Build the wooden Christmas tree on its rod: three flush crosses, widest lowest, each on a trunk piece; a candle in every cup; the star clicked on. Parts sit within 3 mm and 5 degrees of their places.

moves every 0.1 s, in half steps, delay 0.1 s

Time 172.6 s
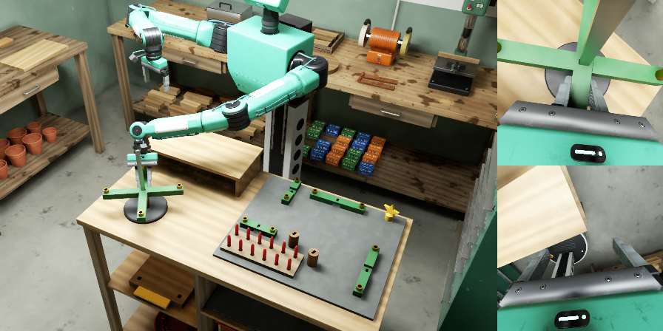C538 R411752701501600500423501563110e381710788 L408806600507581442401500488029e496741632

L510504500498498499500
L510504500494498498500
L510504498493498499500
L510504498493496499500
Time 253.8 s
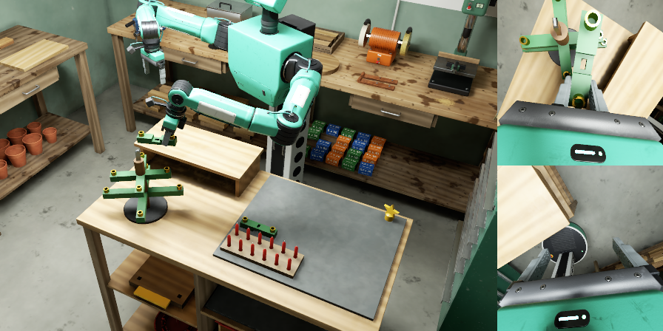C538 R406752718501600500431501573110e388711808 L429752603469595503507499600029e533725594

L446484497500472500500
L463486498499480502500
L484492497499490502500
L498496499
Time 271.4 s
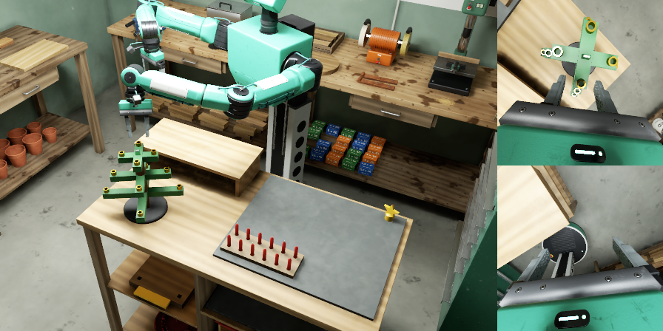C538 R406753718501600500431501573110e388711808 L413746603504595469401500487050e503713613

L602510469507498501500e594476434
L607518468507496501500e598496438
L607520468507496501500e599492446
L606518470507498501500e599492453
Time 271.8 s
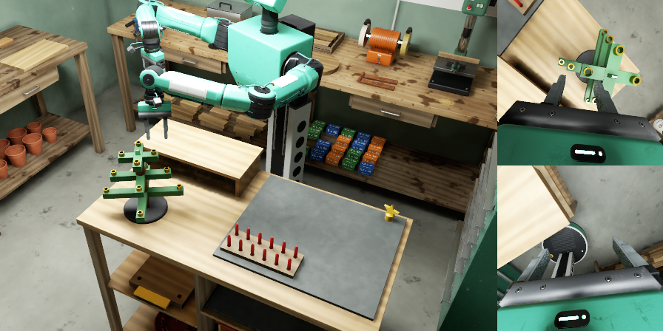C538 R406752717501600500431501573110e388711809 L435749596504596473401499485050e525709600

L606518470507498501500
L606518470507496501500
L607518468506496499500
L607518468506498499500
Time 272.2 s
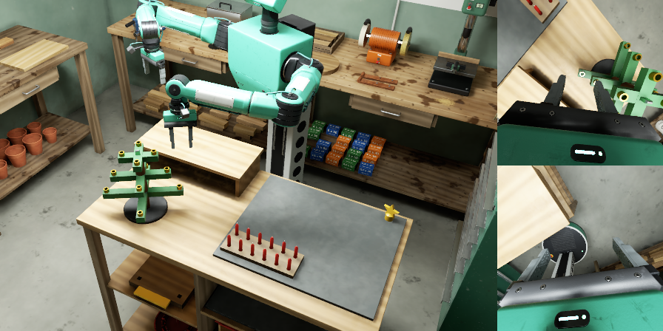C538 R406752718501600500431501573110e388711809 L455752590503597476401499483050e548711591

L605520468506498499500
L603518470506496499500
L603516470507498501500
L605516468507498501500
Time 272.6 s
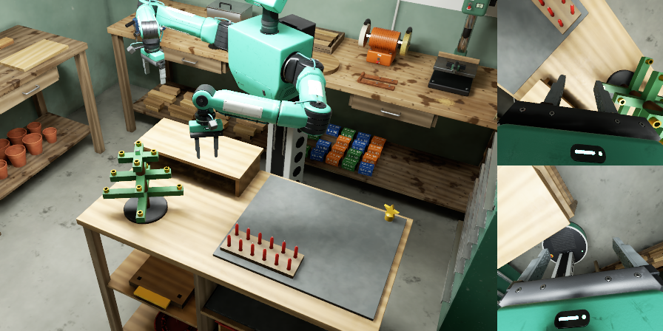C538 R406752717501600500431501573110e388711809 L480757583503598481402500482050e570716589

L605518468506496499500
L603518470504496501500
L603516470504498501500e597512519
L603516470506498499500
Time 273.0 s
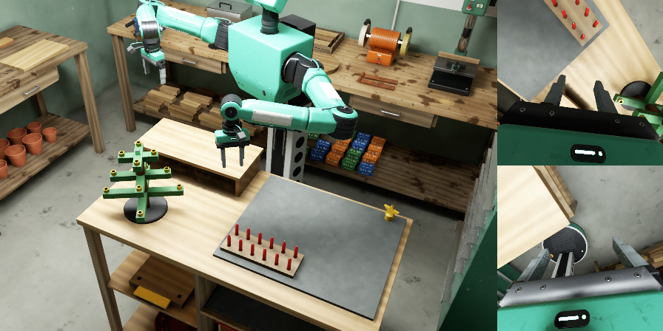C538 R406752717501600500431501573110e388711808 L503761575503599485402499480050e593720592

L602516472506498499500
L601516470504498501500
L602516469504498501500
L603518470504496501500
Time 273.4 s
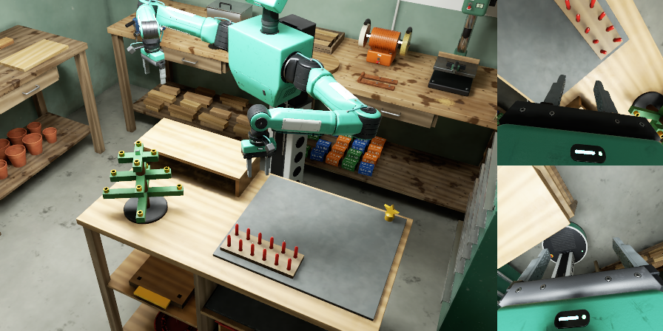C538 R406752717501600500431501573110e388711808 L525765569502599489402500478050e613723599

L603518470504496501500
L602514472504498501500
L601514470506498499500
L601516470506498499500
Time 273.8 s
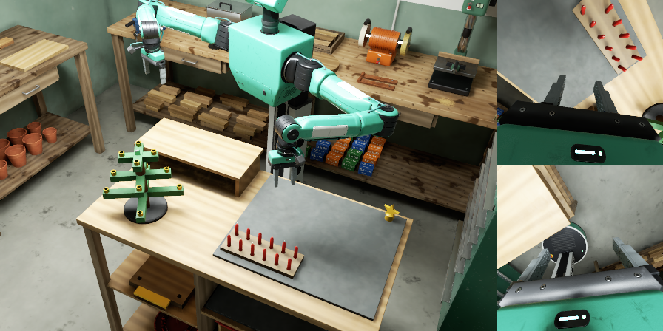C538 R406752717501600500431501573110e388711808 L547769562502600493403500476050e628726608

L601516470504498501500
L602516472504496501500
L603516470504496501500
L601516470504498501500
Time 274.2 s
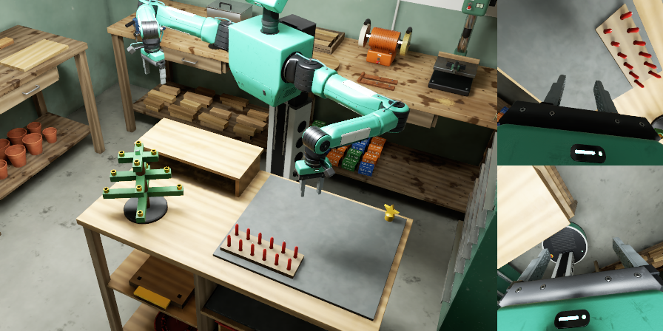C538 R406752717501600500431501573110e388711808 L567773556501600497403500474050e639727618

L592524474504498501500
L573538479
L547546489502498501500e512504510
L521546496500498500500e504506501
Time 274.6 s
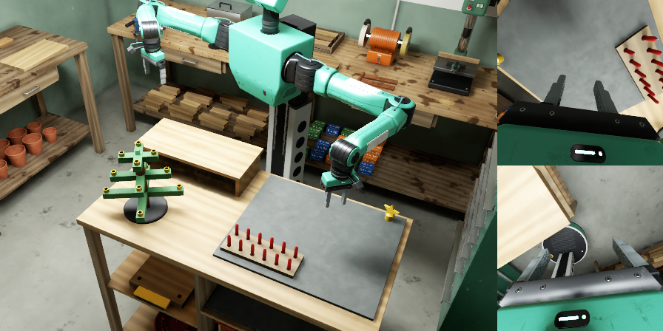C538 R406752717501600500431501573110e388711808 L585780550500600500404500473050e644727623

L504534501e500502497
L498514503e498500496
hold
hold
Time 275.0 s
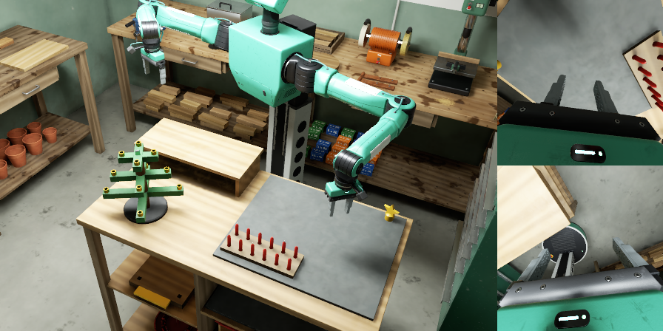C538 R406752717501600500431501573110e388711808 L586786550500600500404500472050e644728623

hold
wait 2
L496498505
L493496505
hold
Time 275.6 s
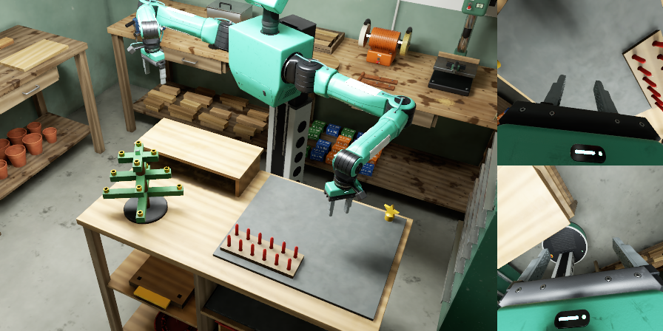C538 R406752717501600500431501573110e388711808 L585786550500600500404500472050e644728623

hold
hold
R500496503e498494499 L500494503e497498498
R500484503e498482499 L500484503e497486498
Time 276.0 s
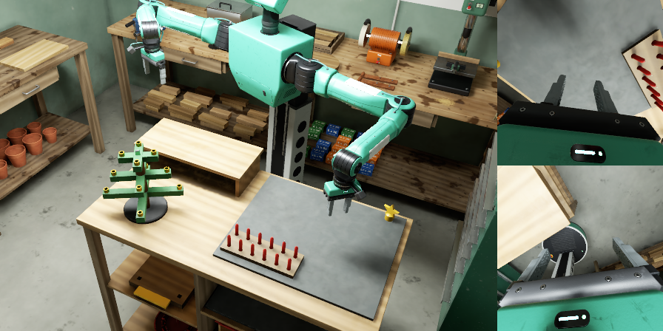C538 R406752717501600500431501573110e388711808 L585785550500600500404500472050e643728623

R500468503e500466500 L500466503e497468498
R502456504e500460500 L502454504e500460497
R502452504e500458497 L502450504e497460498
R500456503e500460497 L500454503e497460498
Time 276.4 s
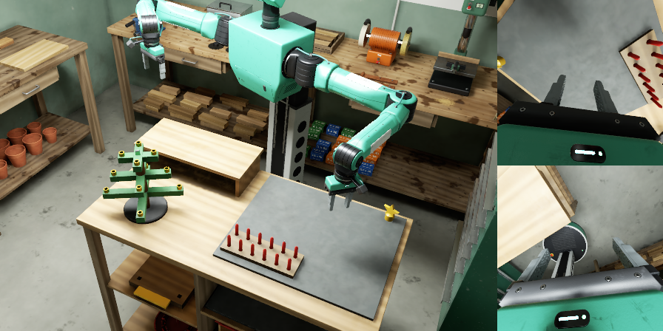C538 R407742717501600500431501573110e388703808 L585776550500600500404500472050e644720623

R500468503e498466499 L500468503e497464498
R500484503e498480499 L500484503e495478496
L499494502
hold
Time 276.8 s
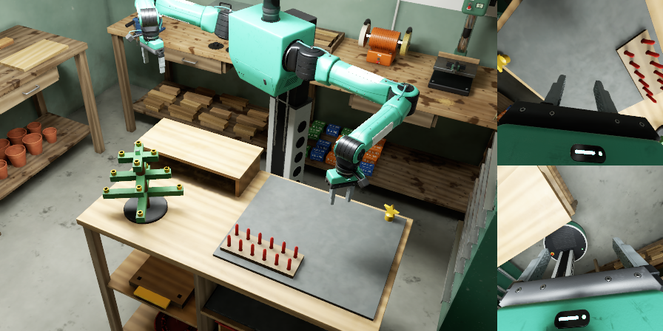C538 R407740717501600500431501573110e388698808 L585773550500600500404500472050e643715623

hold
hold
B500500499
B502496490
B506488475
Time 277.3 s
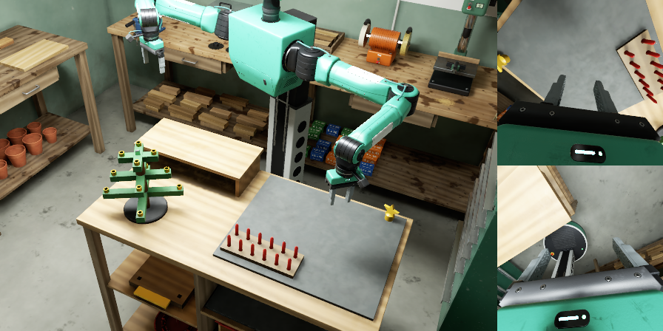C538 R406739719501600500432500574110e388698810 L583774549500600500404500473050e641715622

B511481459
R488504508 B514475446
B515471438
B515470436
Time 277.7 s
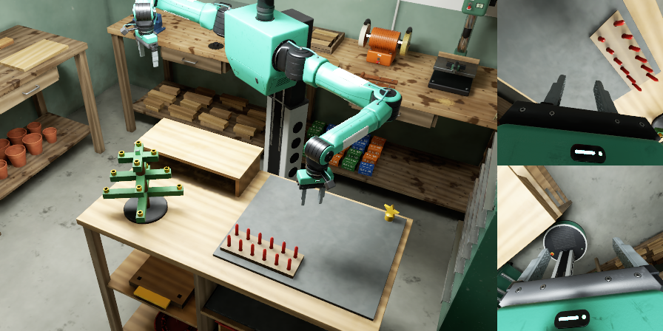C538 R394740739501600500442501582110e389698837 L547773549500600500401500486050e610715611

B514472440
B512477449
B509483463
B505491480
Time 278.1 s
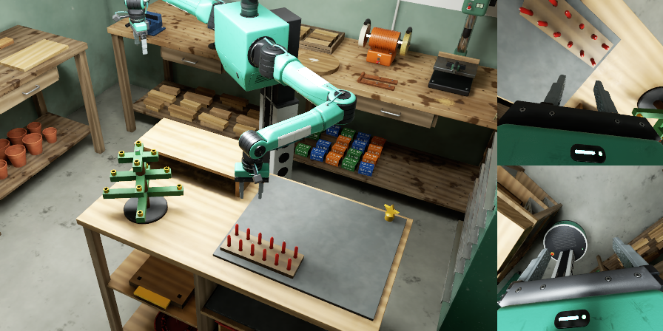C538 R382740771501600499458501591110e394698862 L500773556500600500400500504050e579715606

hold
hold
hold
hold
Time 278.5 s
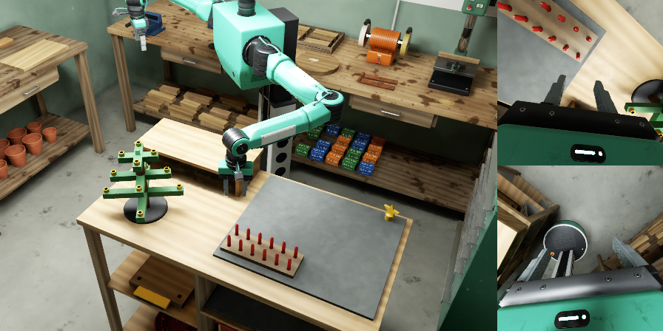C538 R383739772501600500459501591110e394698864 L498774555500600500400500505050e576715606

hold
hold
hold
hold
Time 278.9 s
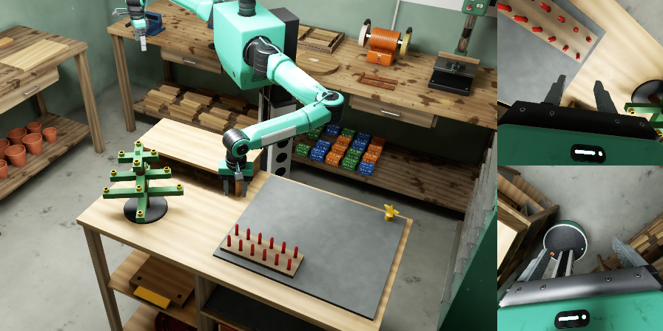C538 R382740772501600500459501591110e394698864 L497773556500600500400500505050e576715606

L503522502500500500478
L502550501
L502572501
L503586502
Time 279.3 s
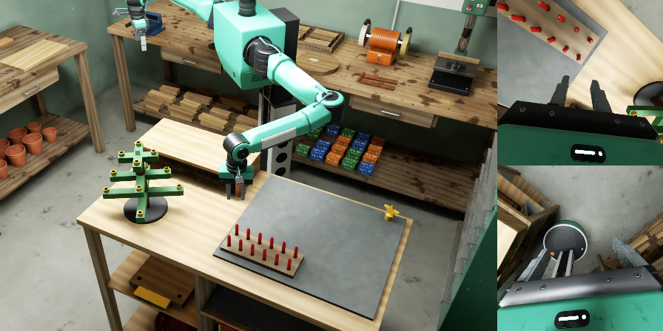C538 R382739772501600500458501591110e394698864 L498783556500600500400500505028e575715605

L504590501
L504586501
L503570502
L503548502
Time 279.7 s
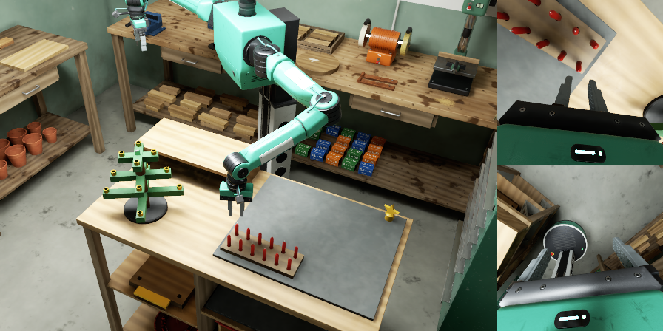C538 R382739772501600500458501591110e394698864 L498801555500600500400500505028e571715603

L502522504
hold
hold
L502496501
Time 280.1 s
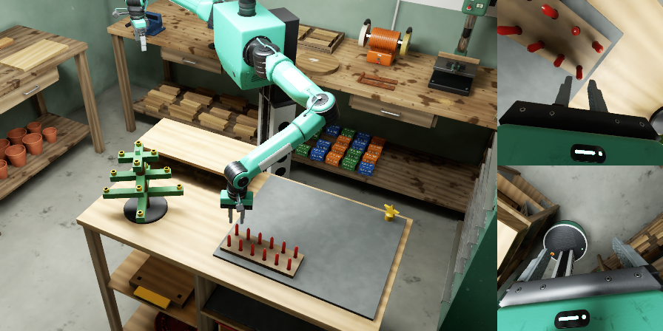C538 R382739772501600500458501591110e394698864 L498805556500600500400500505028e571715603

L500500500
L503516500
L503532500
L504538498
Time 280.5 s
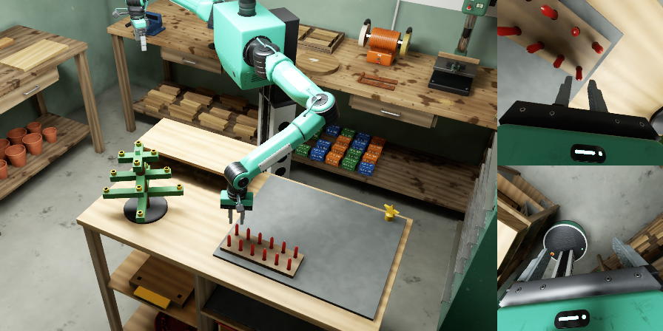C538 R382739772501600500458501591110e394698864 L499808555500600500400500505028e569715602

L506538499
L503530502
L502522501
hold
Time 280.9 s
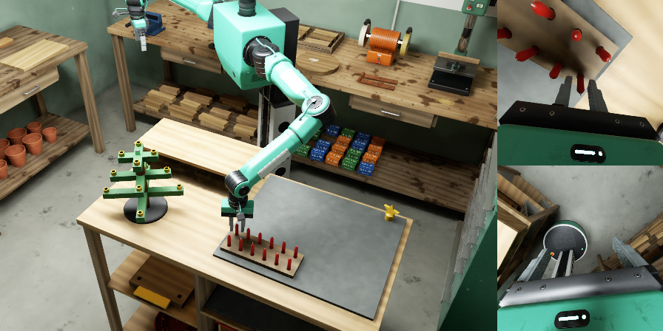C538 R382739772501600500458501591110e394698864 L499817555500600500400500505028e566716601

L500500503
hold
hold
L500498503500500500472
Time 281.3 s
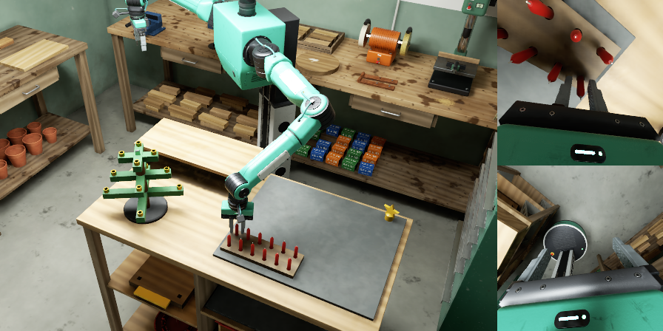C538 R382739772501600500458501591110e394698864 L499817555500600500400500505028e566716601

hold
hold
hold
L502494501
L502472501
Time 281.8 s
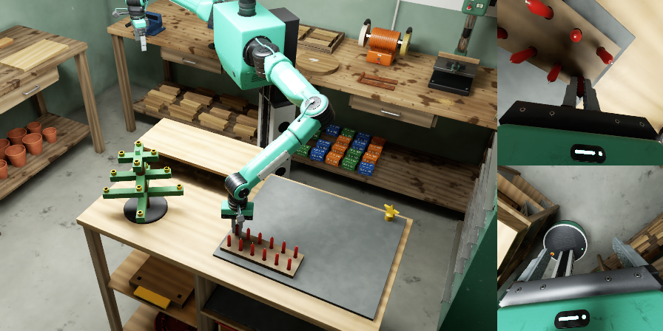C538 R382739772501600500458501591110e394698864 L499817555500600500400500505011e566716601

L500448503
L496430505
L489424504
L466426504
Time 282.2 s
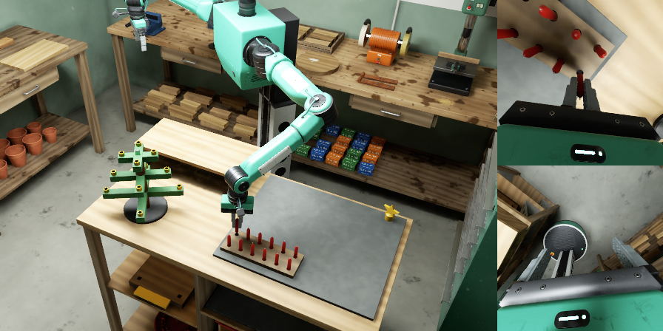C538 R383739772501600500458501591110e394698864 L498804555500600500400500505011e570715603

L443436503
L421448506
L408458506
L405462506
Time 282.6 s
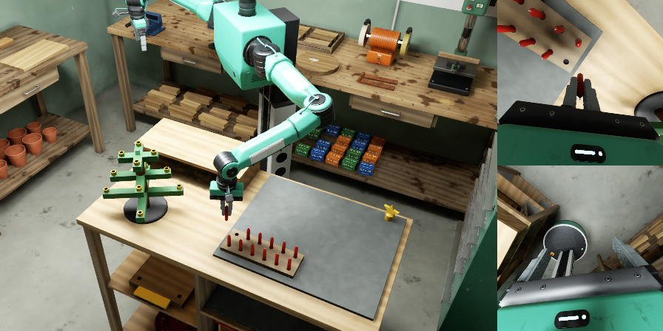C538 R382739772501600500458501591110e394698864 L482792555500600500400500505011e561716599

L405464506e424500473
L404464508e421494477
Re500498497 L404462508499500502500e417492479
L405464506
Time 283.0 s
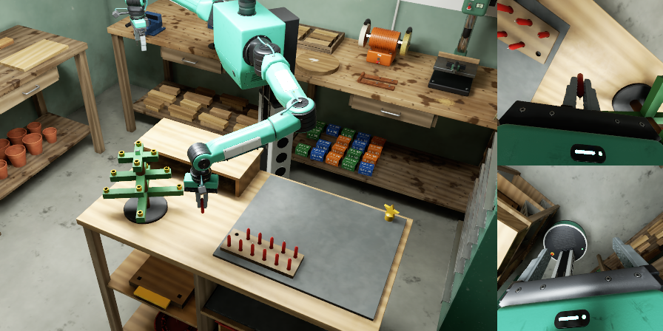C538 R382740772501600500458501591110e394697864 L461785556500600500400500505011e545715594

L405462506
L404464508
L404464508
L405462506
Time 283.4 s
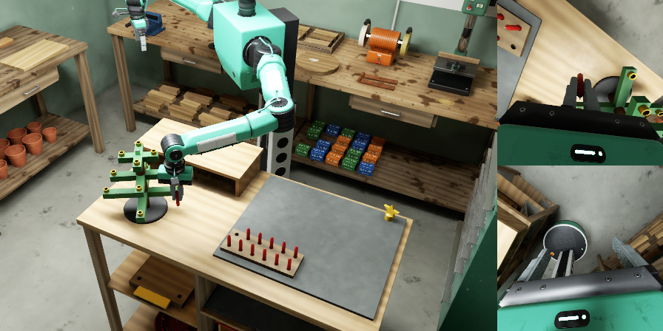C538 R382739772501600500458501591110e394697864 L439777557500600500400500505011e526714592

L405462506
L408464506
L415468507e405484516
L432474505
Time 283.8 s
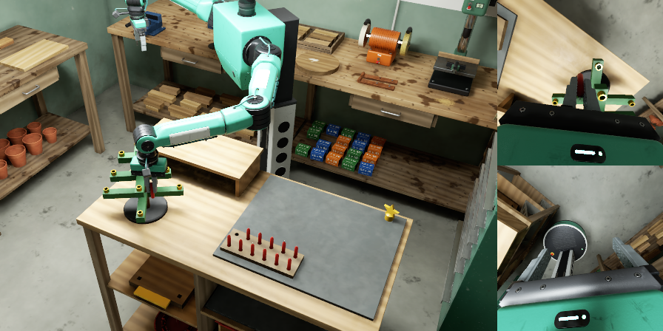C538 R382739772501600500458501591110e394697864 L419770558500600500400500505011e505711594

L451478504
L476488504
hold
hold
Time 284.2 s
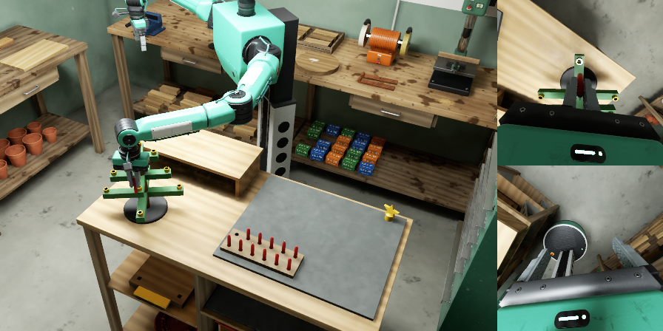C538 R382740772501600500458501591110e394697864 L412768558500600500400500505011e498710596

hold
hold
L502498501
hold
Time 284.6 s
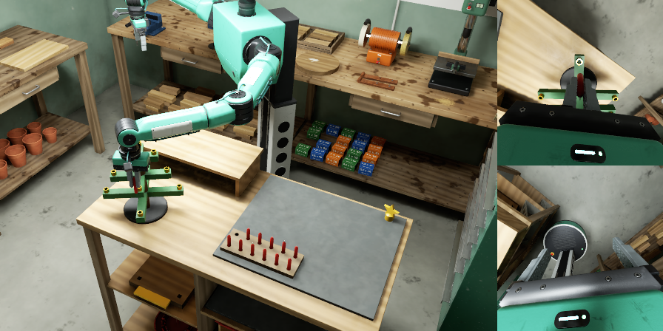C538 R382739772501600500459501591110e394697864 L412768558500600500400500505011e498710596

L503498502
hold
hold
hold
L503524502
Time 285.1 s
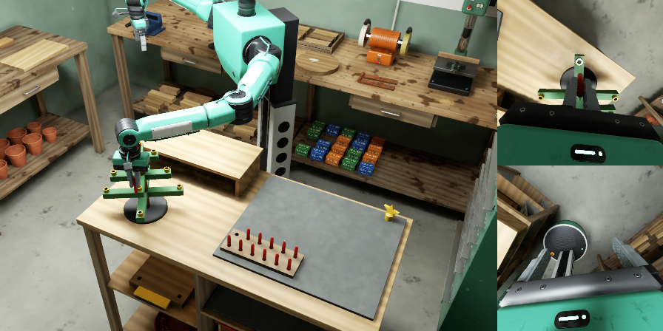C538 R382739772501600500458501591110e394697864 L412768558500600500400500505011e498710596

L503550502
L503566502
L502566501
L502562501
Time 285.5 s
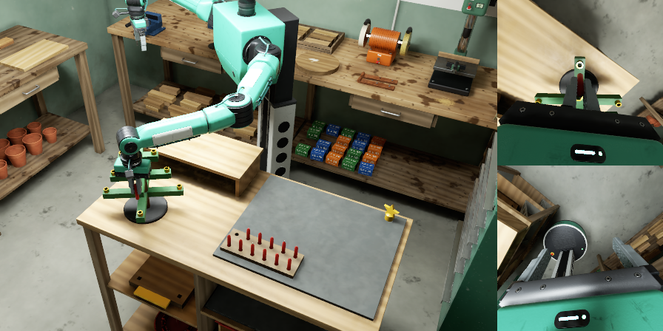C538 R382739772501600500458501591110e394697864 L413781558500600500400500505011e498715596

L502550504
L502526504
L503506502
hold
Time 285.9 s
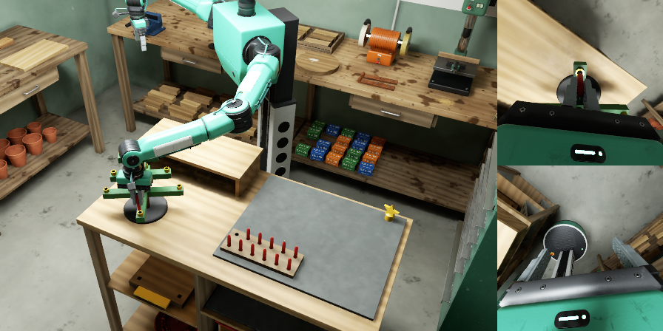C538 R382739772501600500458501591110e394697864 L413788558500600500400500505011e497718596

hold
L500504503
L500512503503502500500
L502518504
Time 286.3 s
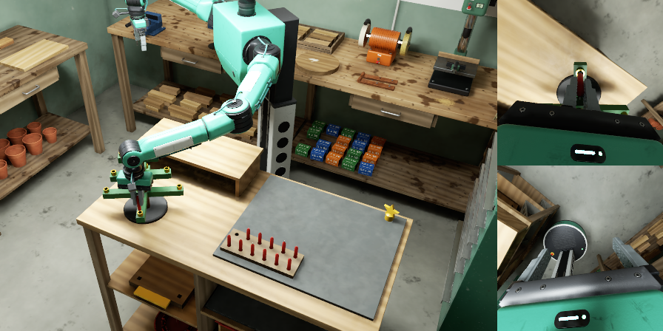C538 R382739772501600500458501591110e394697864 L413789558500600500400500505011e497719596

L503518502500500500500
L503518502
L503518502
L502510501
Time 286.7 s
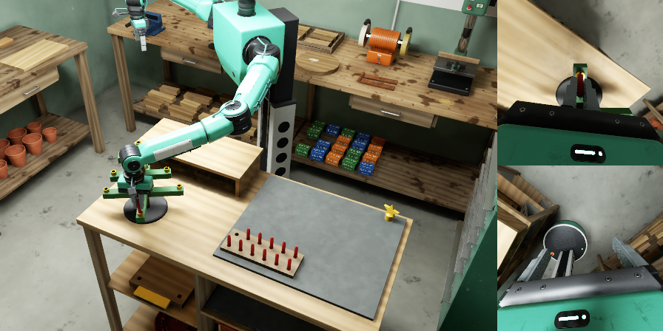C538 R382739772501600500458501591110e394697864 L413794559500600501400500506011e496721597

hold
hold
hold
hold
L503498502500500500517
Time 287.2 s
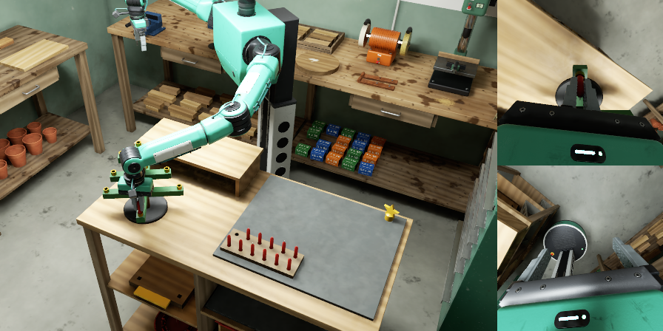C538 R382739772501600500458501591110e394697864 L413795559500600501400500506011e496721597

hold
hold
hold
L502492501
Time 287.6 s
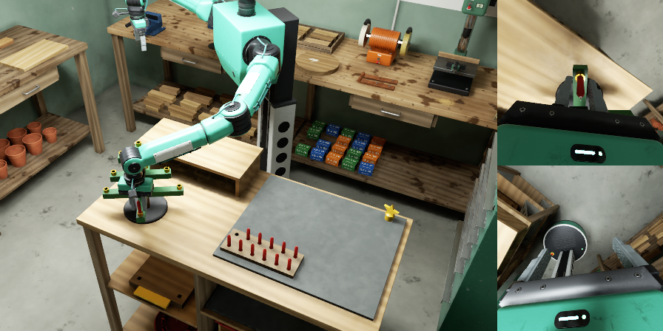C538 R382739772501600500458501591110e394697864 L413795559500600501400500506028e496722597

L502472501
L502448501
L503432502
L509430502499504502500
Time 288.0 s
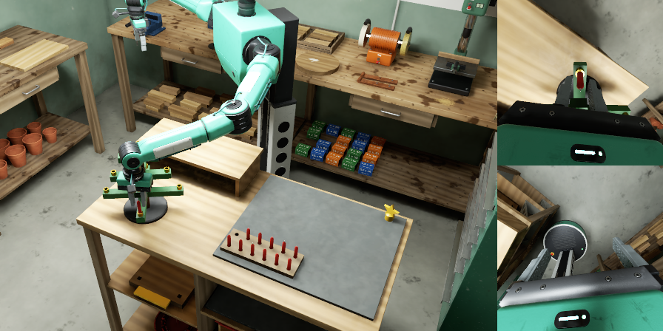C538 R382739772501600500458501591110e394697864 L413784558500600501400500506028e498718596

L537458496500516500500
L566492488500528500500
L579512484500534500500
L582518484500536500500
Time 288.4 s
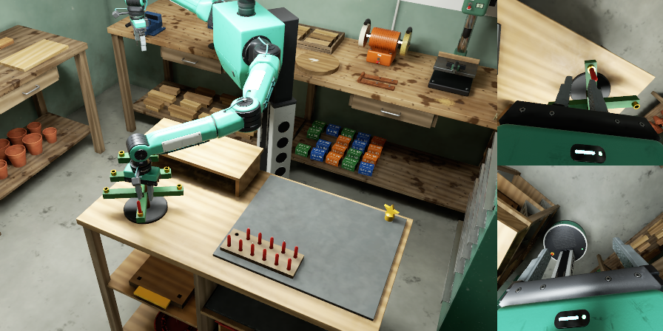C538 R382739772501600500458501591110e394697864 L426782556500600500404500527028e510716593

L582520484500538500500e563498492
R500500503 L581520485500538500500
L581518485500536500500
L581518485500536500500
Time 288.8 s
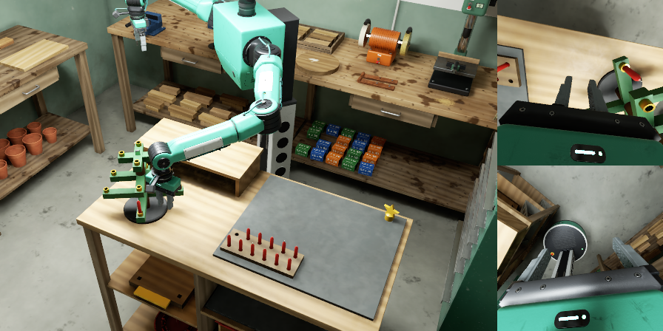C538 R382740772501600500458501591110e394698864 L444787552500600500415500553028e525716592

L581518485500536500500
L581520485500536500500
L581518485500536500500
L579518484500536500500
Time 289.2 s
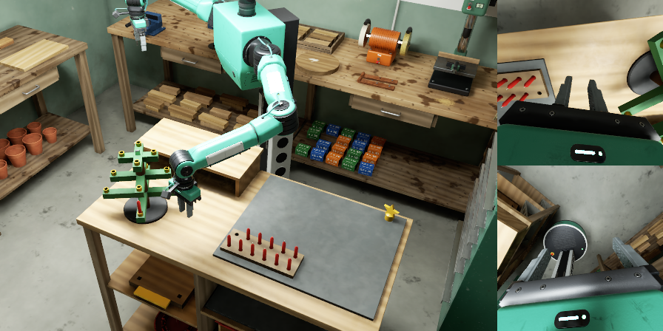C538 R382740772501600500458501591110e394698864 L462792548500600501433500574028e539717593

L579518484500536500500
L581518485500536500500
L581518485500536500500
L581518485500536500500
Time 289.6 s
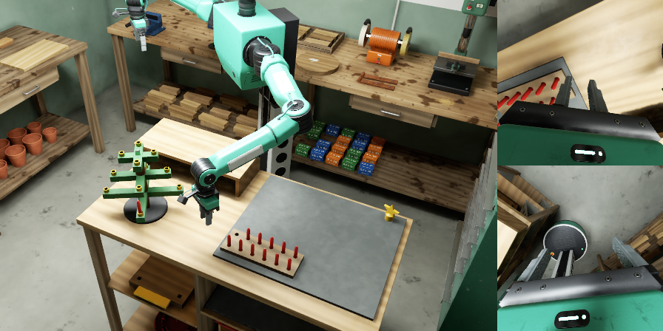C538 R382740772501600500458501591110e394698864 L479796544500600501456499590028e551717595

L578518486498536499500
L571520488497532500500
L550530492500522500500
L525536497500512500500
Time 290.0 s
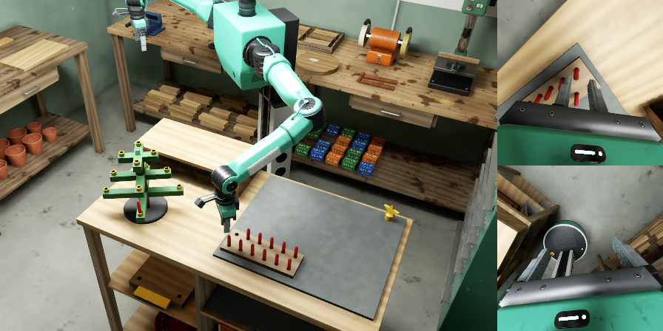C538 R383739772501600500459501591110e394698864 L492803542500600501475500597028e559717598

L507524501
hold
L500498503
hold
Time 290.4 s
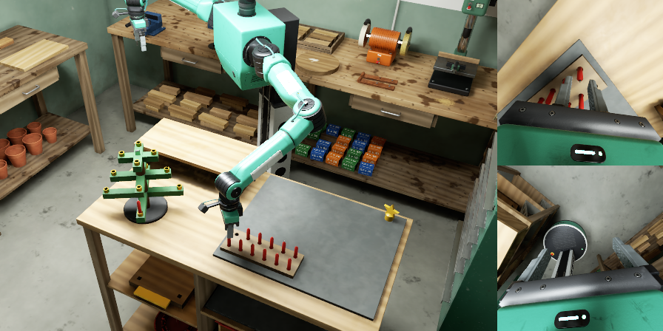C538 R382740772501600500458501591110e394698864 L492805541500600500476500597028e559717598

L503500502
L502514501
L500530503
L502538504
